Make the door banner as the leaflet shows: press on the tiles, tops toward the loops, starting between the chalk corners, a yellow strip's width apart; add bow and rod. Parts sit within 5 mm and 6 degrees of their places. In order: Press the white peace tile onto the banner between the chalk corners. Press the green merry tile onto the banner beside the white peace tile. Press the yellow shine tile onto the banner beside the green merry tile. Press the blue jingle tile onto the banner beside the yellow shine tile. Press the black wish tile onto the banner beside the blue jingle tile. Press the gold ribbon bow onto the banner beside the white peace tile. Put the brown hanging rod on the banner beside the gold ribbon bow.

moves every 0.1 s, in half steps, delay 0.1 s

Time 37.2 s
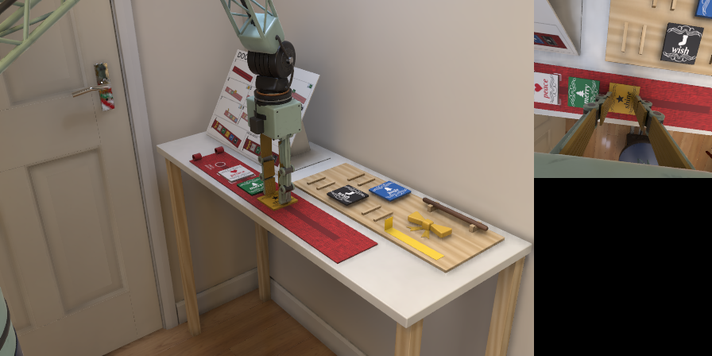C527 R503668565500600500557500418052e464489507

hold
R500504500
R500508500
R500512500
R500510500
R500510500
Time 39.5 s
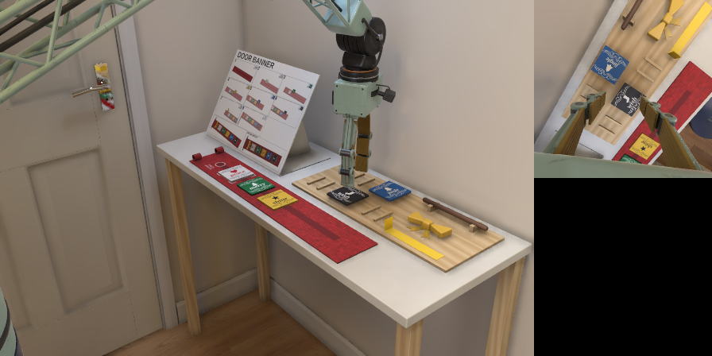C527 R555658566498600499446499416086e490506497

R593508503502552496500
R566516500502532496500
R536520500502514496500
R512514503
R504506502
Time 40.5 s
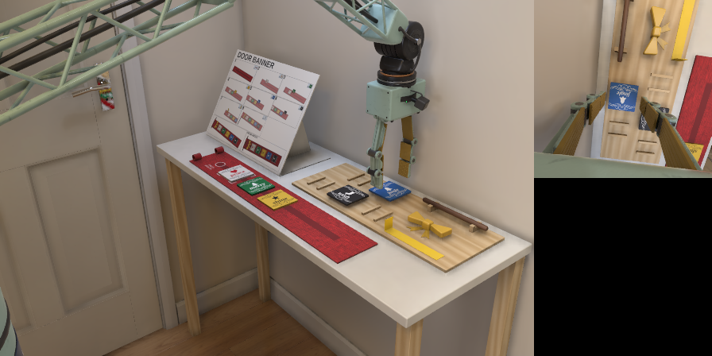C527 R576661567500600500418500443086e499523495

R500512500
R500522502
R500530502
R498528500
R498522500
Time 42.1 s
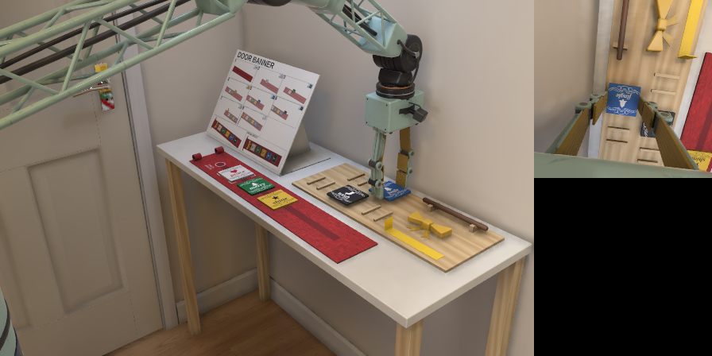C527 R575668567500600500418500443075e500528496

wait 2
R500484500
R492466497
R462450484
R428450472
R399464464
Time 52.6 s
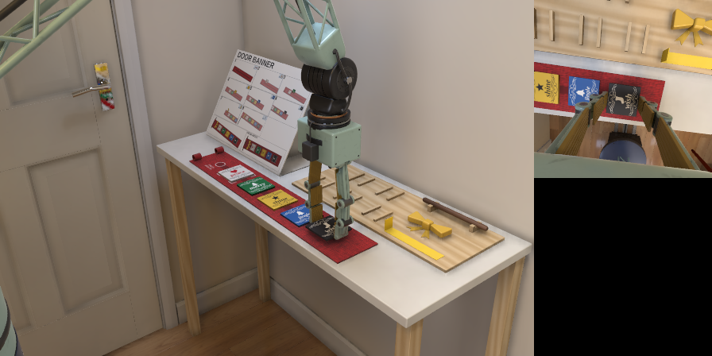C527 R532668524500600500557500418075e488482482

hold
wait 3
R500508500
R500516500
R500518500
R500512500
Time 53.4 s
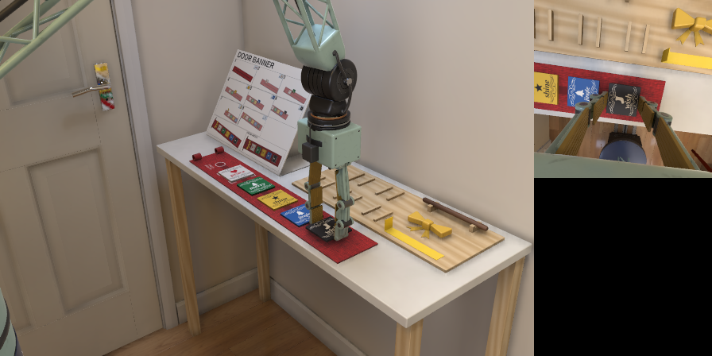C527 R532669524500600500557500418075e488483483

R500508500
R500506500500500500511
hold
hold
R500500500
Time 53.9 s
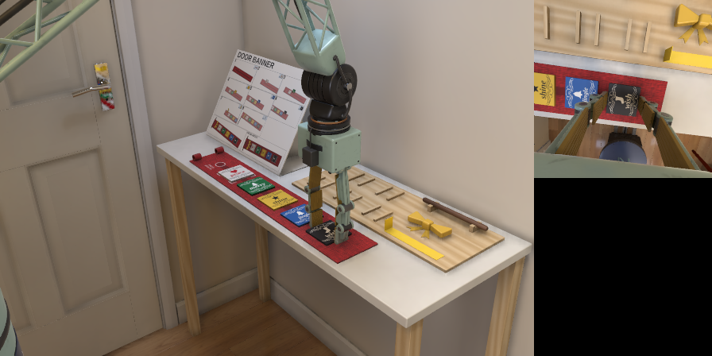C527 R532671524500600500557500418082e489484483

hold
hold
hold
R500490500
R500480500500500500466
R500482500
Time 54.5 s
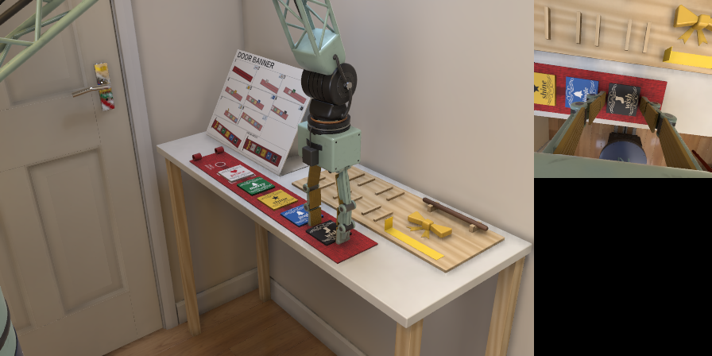C527 R532670524500600500557500418086e488484483

hold
hold
hold
hold
hold
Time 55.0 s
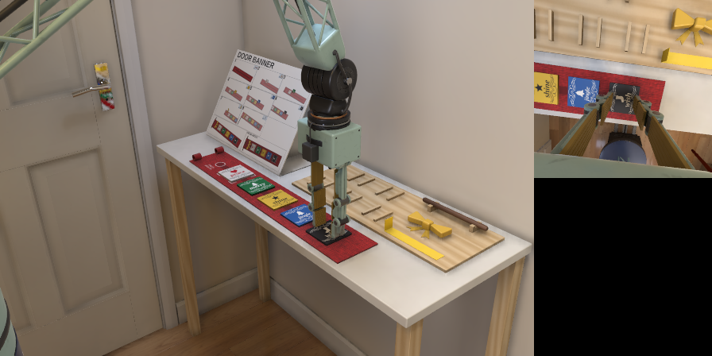C527 R532668524500600500557500418052e488482482

R500504500
R500510500
R500512500
R500510500
hold
R500512500
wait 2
R500494500
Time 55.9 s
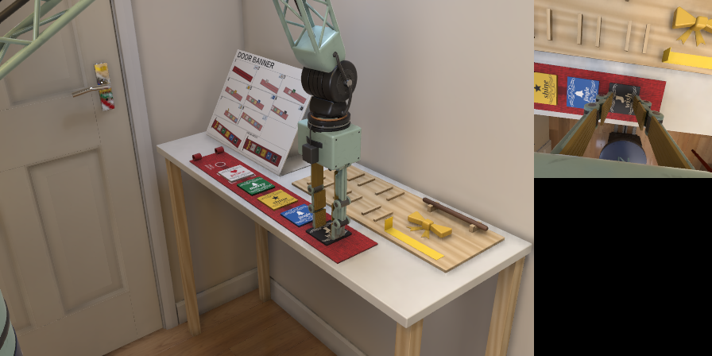C527 R532669524500600500557500418052e488483483

R504476500500502500500
R528450499500514500500
R558438499500532500492
R579454501500552502500
R585480500500568502500
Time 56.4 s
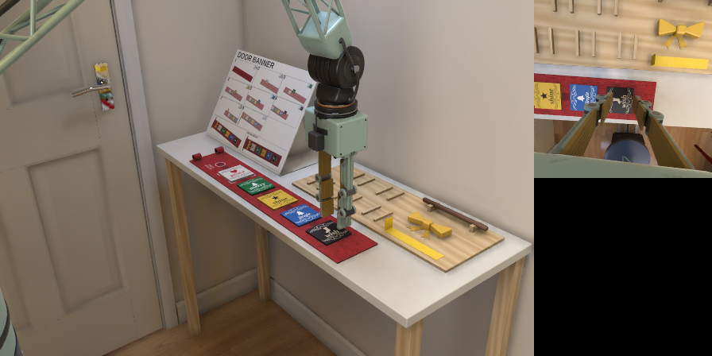C527 R538661524500600500548500412052e488479479

R589496500500576500500
R589500500500578498500
R589500500500578498500
R589502500500578498500
R588502498500578498500
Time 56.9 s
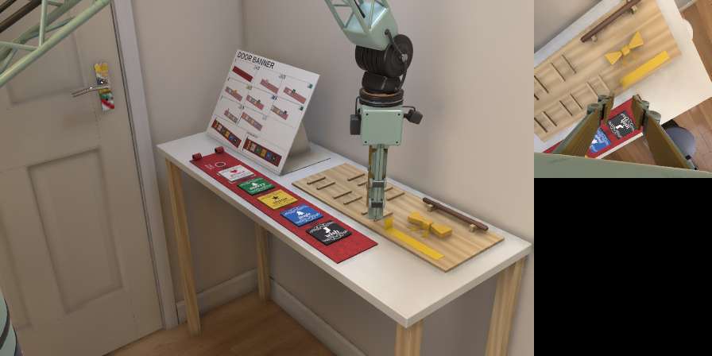C527 R560658524499600500483499402044e498487475

R588504498502576496500
R591504499502574496500
R587506500502568496500
R564512500500546496500
R538518500502520496500
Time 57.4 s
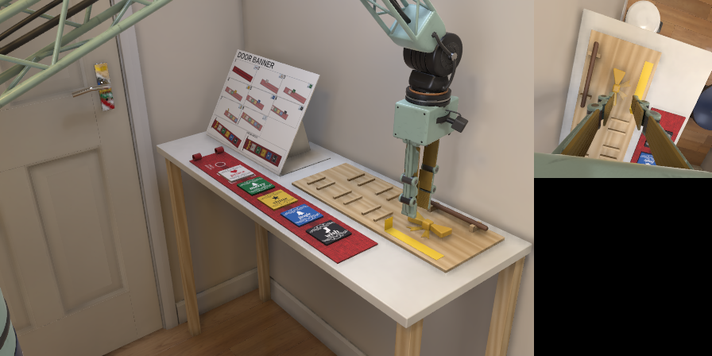C527 R583658523498600500424498435044e508501471

R516512500502506496500
hold
hold
hold
hold
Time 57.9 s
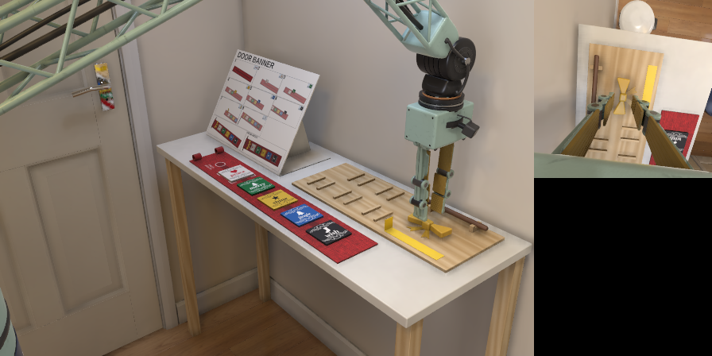C527 R589661523499600500418499443044e511505471

hold
hold
R500512500500498500500
R500524500
R500530500
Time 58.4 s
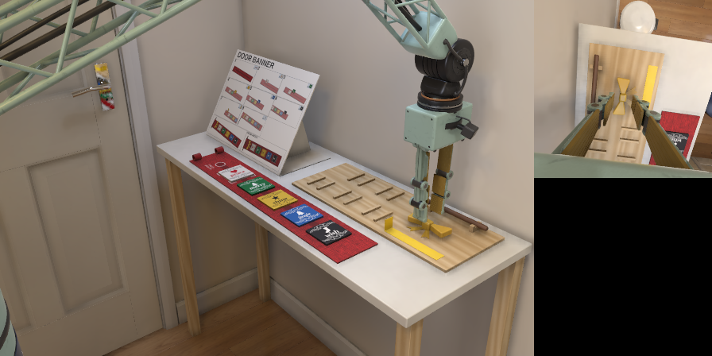C527 R588662523500600500418500442044e511505471

R500526500
R500520500500500498500
R500516500
R500508500
R500504500
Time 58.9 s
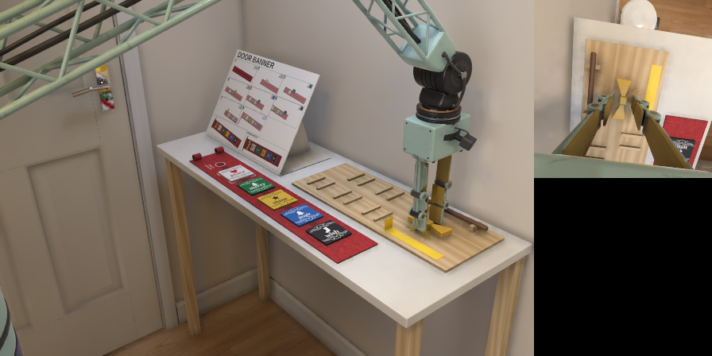C527 R588668523500600500418500442044e512509472

hold
R500500500500500500466
hold
hold
hold
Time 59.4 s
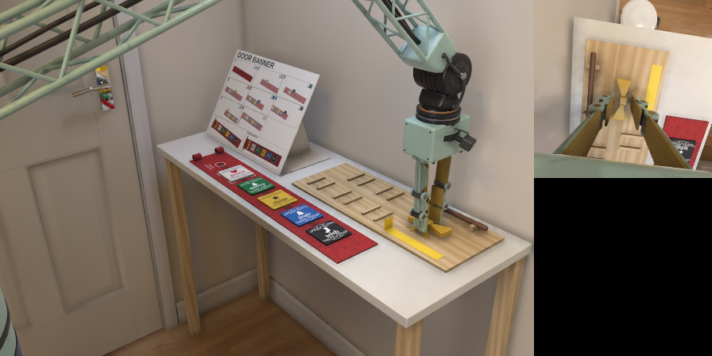C527 R589668523500600500418500442032e512510472

hold
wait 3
R498484502
R493468505
R468452522
R438454542
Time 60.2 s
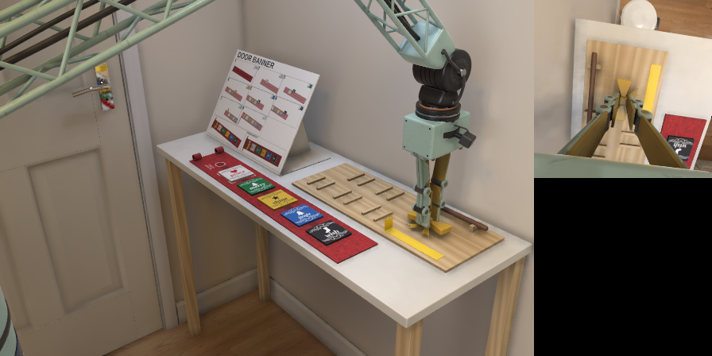C527 R588665524500600500418500442019e511507472

R412468559
R401484566
R400498570
R397500569498498504500
R399500568500488504500
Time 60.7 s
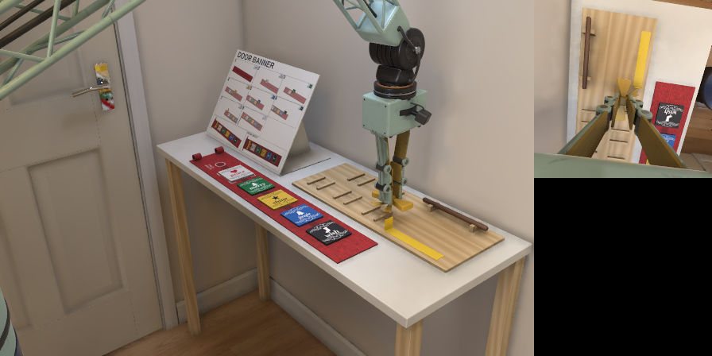C527 R566658538501600500418501442019e498495482

R400500570500478502500
R400500570500466502500
R400500570500458502500
R400500570500452504500
R400500570500452504500
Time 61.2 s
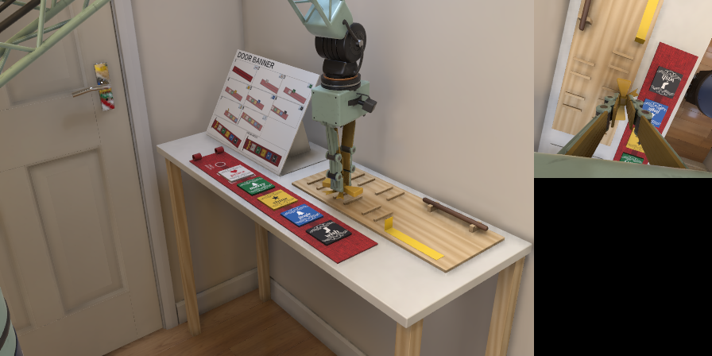C527 R540658557502600499434500425019e482491495

R400500572500450504500
R402500572502450502500
R402500572502452502500
R402500572500452502500
R402498574500452502500
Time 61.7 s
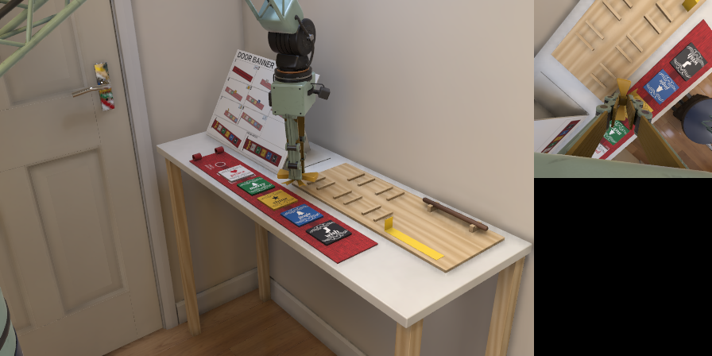C527 R514658575501600500474500404019e466490507

R402500574500450502500
R404500576502450502500
R406500578502452502500
R409502579502452502500
R411502585502452502500
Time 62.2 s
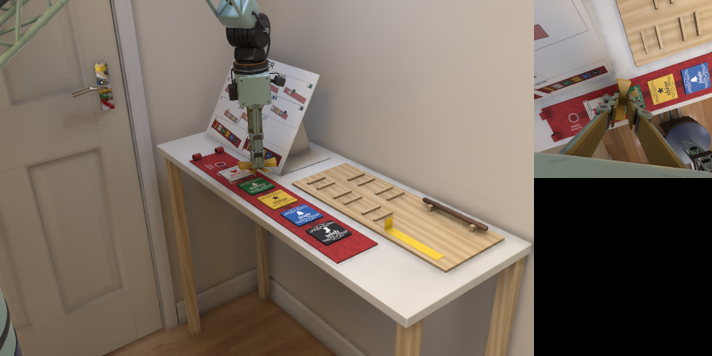C527 R488658595501600499519499402019e449493518

R416502591502454502500
R422504594502458502500
R428516589502470502500
R437528582502482502500
R462536553504492502500
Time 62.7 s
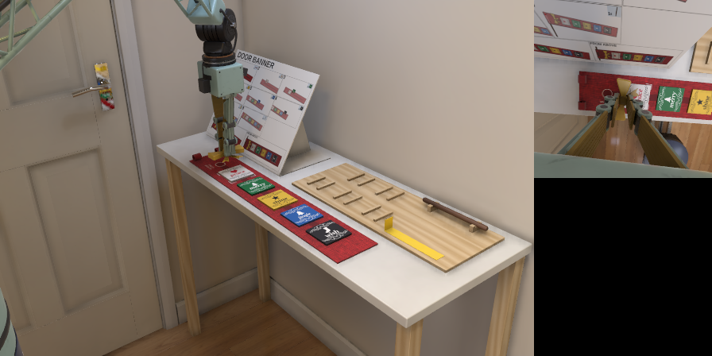C527 R466659618500600498555498416019e435505530

R485536524
R498522504
hold
hold
hold
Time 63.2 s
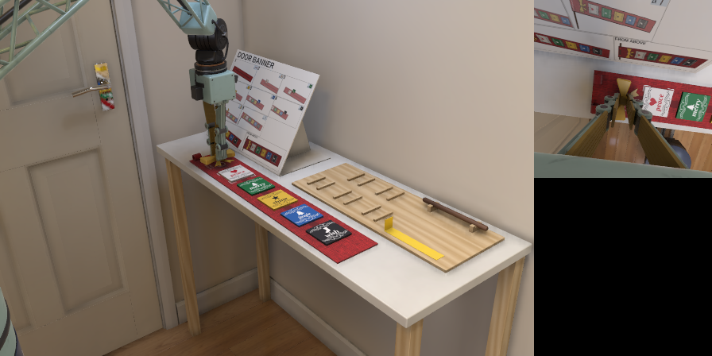C527 R461666625500600500558500418019e432513534

hold
hold
hold
R502508502
R502516502
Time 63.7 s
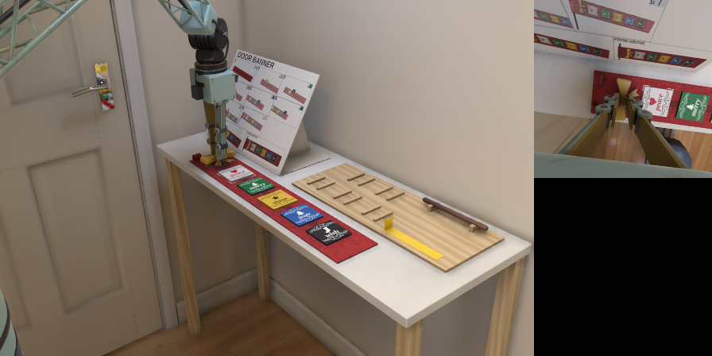C527 R461665625500600500558500418019e432512534

R502520502
R502512500
R500506500
R500504500502500500511
hold
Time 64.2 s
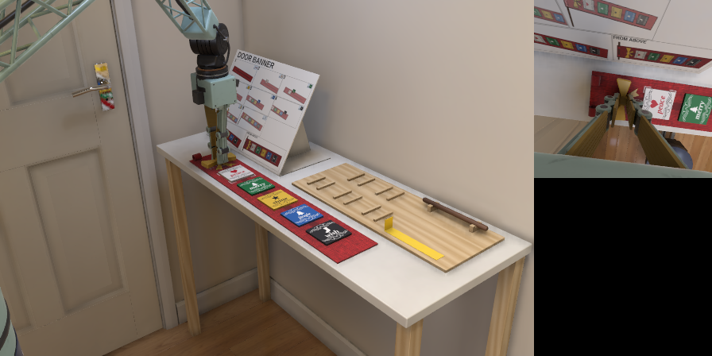C527 R461669625500600500557500418019e432515534

hold
hold
hold
hold
R500490500
R500480500
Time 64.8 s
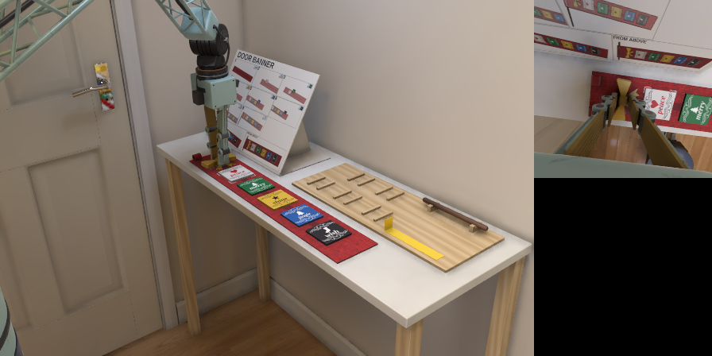C527 R461669625500600500557500418030e432515534

R500478500
R500486500
hold
hold
R500502500500500500470
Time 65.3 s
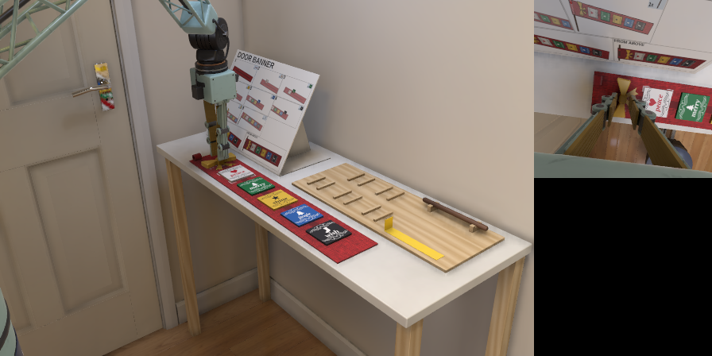C527 R461665625500600501557501418030e432512533

hold
hold
hold
hold
hold
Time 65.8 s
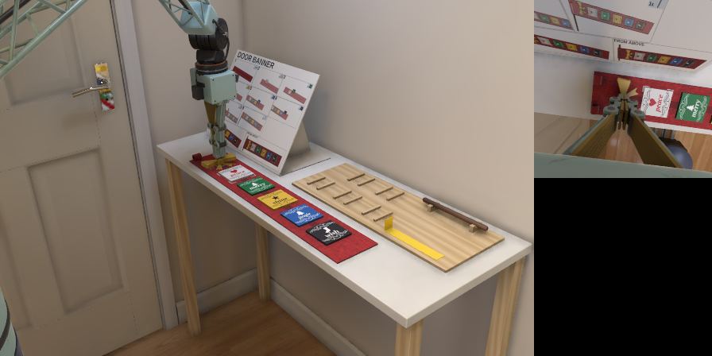C527 R461665625500600501557501418000e432512533

hold
R500504500
R500508500
R500512500
R500510500
R500510500
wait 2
R500494500
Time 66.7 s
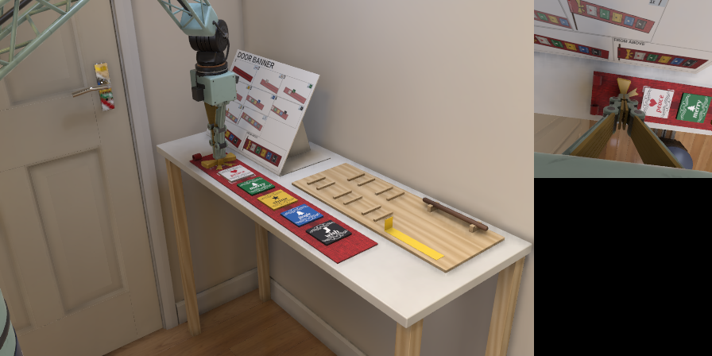C527 R461666625500600501557501418000e432513534

R503478494
R523460469500504500500
R543454440500508500530
R563468418500518502500
R572484407500526504500
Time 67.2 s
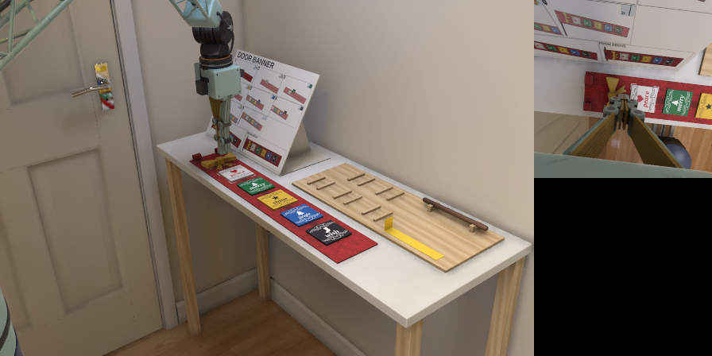C527 R468659617500600502554501416001e434504529

R584498408502534504500
R590498413502540504500
R596498422502542502500
R600500430502542502500
R605500433502540502500
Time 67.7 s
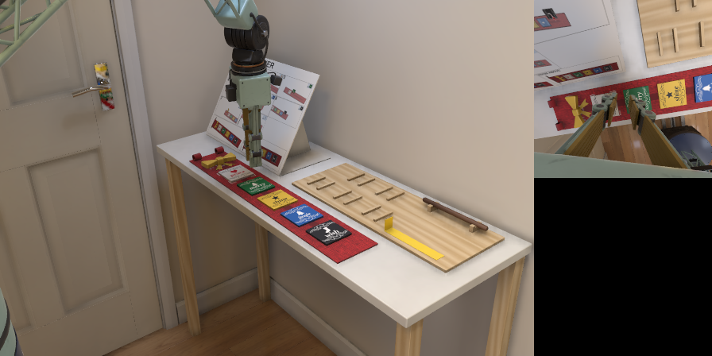C527 R490658595499600506523506403030e450491516

R607500437502540500500
R608500441502540500500
R610500445504542500500
R612500446504542498500
R613500448504542496500
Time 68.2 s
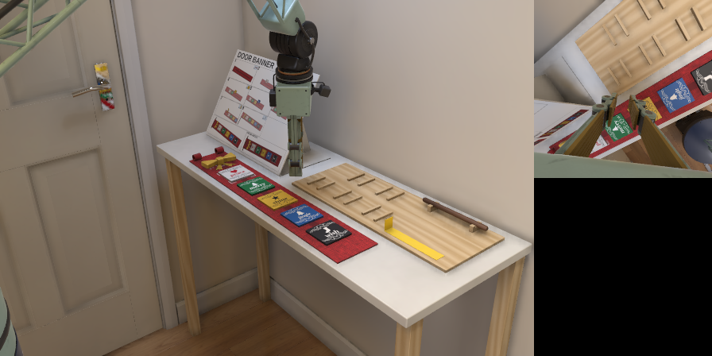C527 R519658579500599510485510402030e468490505

R613500450504542496500
R613500450505540495500
R613500452505540495500
R613500454504542496500
R615500454503542494500
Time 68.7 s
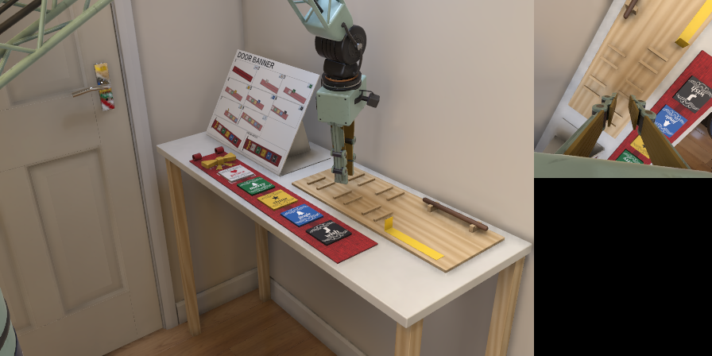C527 R549658566506599513450514415030e484492494

R615500452503540494500
R615500452503540494500
R615502452503538492500
R609506455503530492500
R600506460501520494500
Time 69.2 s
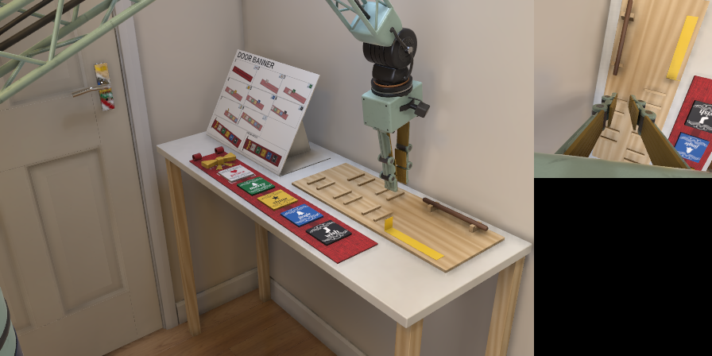C527 R579658554513598512423518438030e497500485

R571512471
R539520485
R512514497499500494500
hold
hold
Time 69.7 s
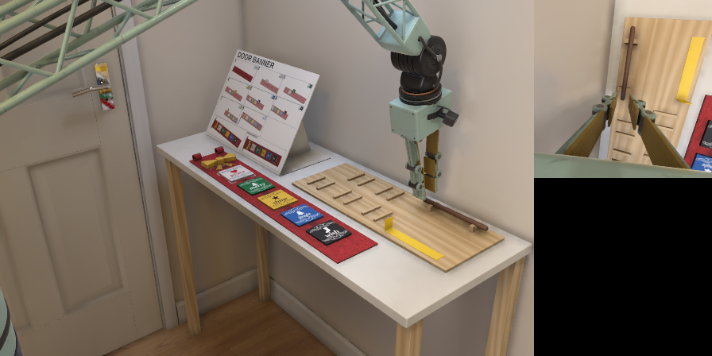C527 R592661548515598511420519443030e505508480

hold
hold
R500500500500500500500
R500500500
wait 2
R500512502
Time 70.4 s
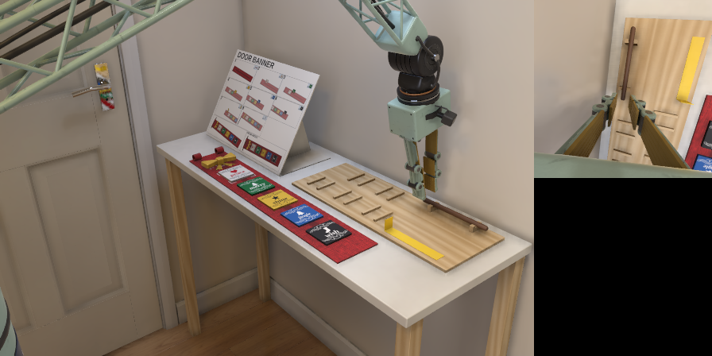C527 R592661549516598511420520443030e504507481

R502524504
R504530504500502500500
R506526503
R504518504
R502516502
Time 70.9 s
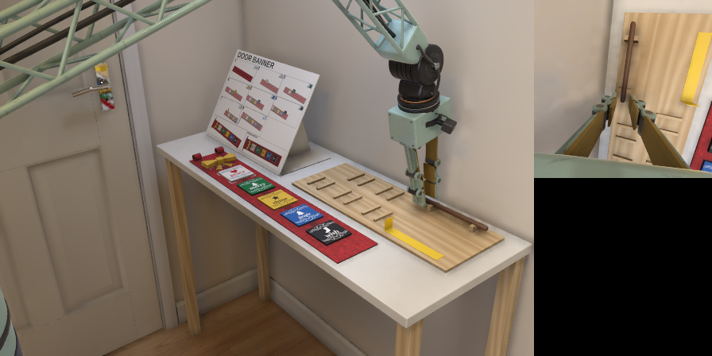C527 R593666549516598511420520444030e506512482

R500508500
R500502500
R500502500
hold
R500500500500500500470
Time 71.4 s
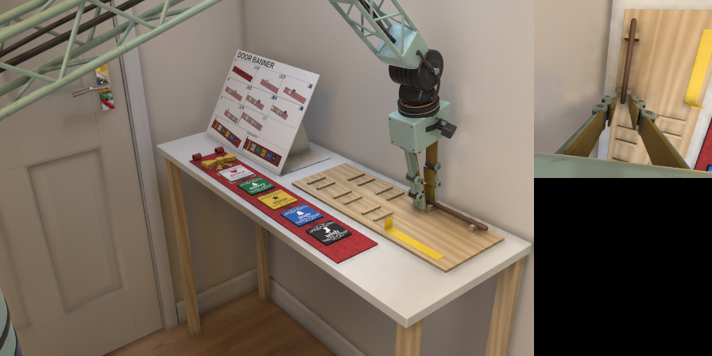C527 R593669549516598511420520444030e506513482

hold
hold
hold
hold
hold
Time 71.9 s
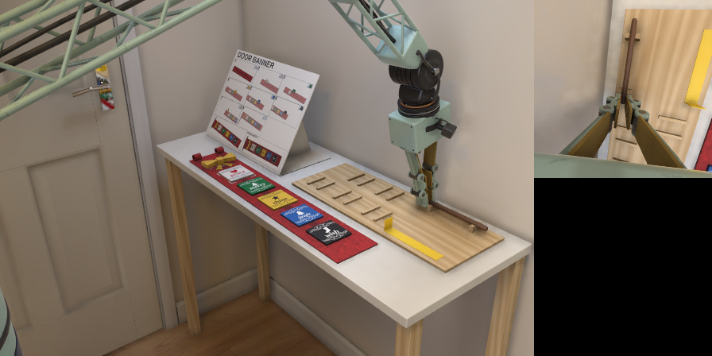C527 R593669549516598511420520444010e506513482

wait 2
R500484500
R492468503
R463452510500498500500
R430452520500496500500
R403464530498492502500
R389482535496486502500
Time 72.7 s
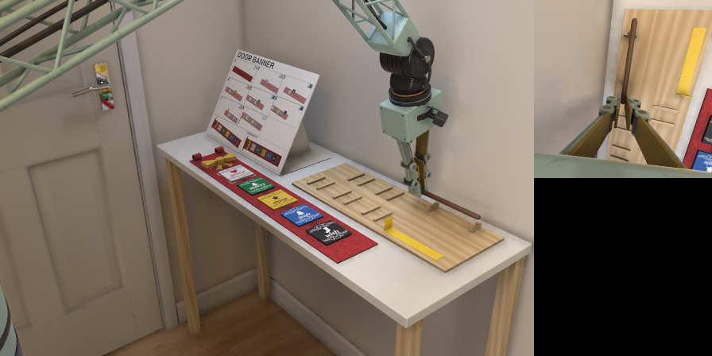C527 R586660552517598513421521443010e501503483

R384498538495478505500
R381500536495472507500
R383498536495468509500
R381502534495466509500
R381502536495466507500
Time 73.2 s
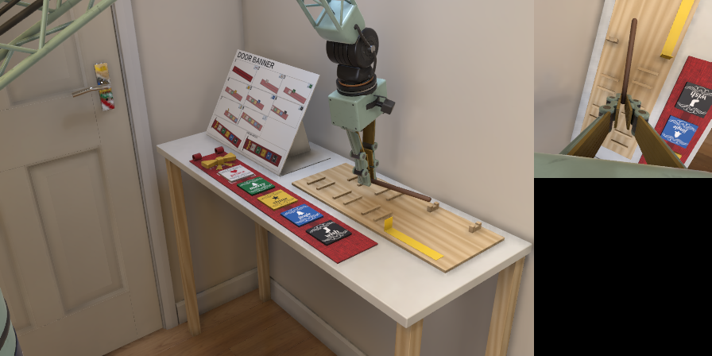C527 R556658561514598513434519427010e486491490

R381500536497468506500
R381500536495466507500
R383500536495466507500
R383500536495466507500
R383502536495468505500
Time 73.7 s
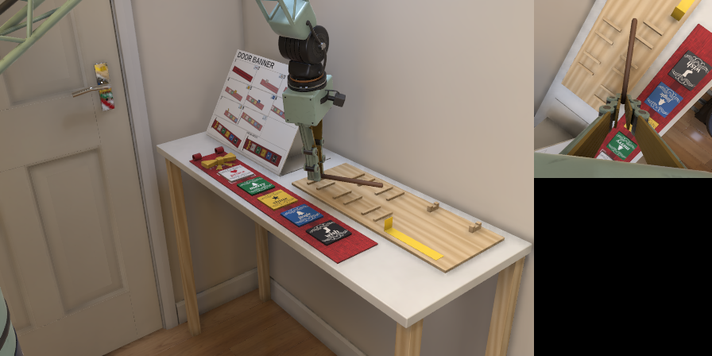C527 R525658570507599513458514410010e472484499

R381502536495466505500
R381502536495466505500
R381502536495466505500
R383500536496468502500
R384500538496468502500
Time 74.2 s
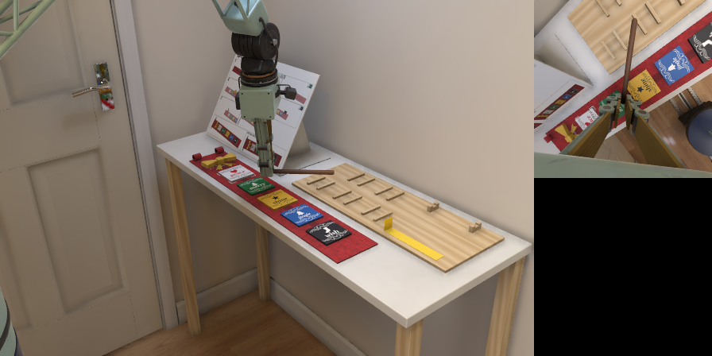C527 R494658579502600509487510401010e455481508

R383500536496466502500
R381500536494466503500
R381500536494466503500
R383500536496468502500
R383502536496468502500
